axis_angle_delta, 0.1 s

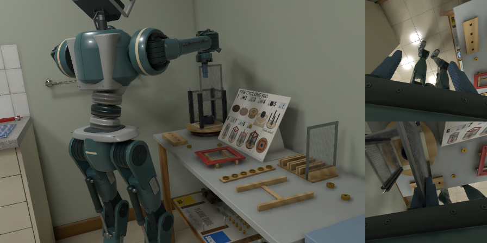R 599 -166 1099, -1 0 -100, -64 -77 1, 3. L 359 266 1165, 0 0 -100, 30 -95 0, 91. Base. Camera -938 -932 1251, 83 51 -23, 50 -86 -8

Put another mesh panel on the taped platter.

right position: -0.1 0.0 -3.5; rotation: 0.17 -0.99 0.01 0.5; gripper: 0.0
left position: 0.0 0.0 0.0
base: 0.0 0.0 0.0
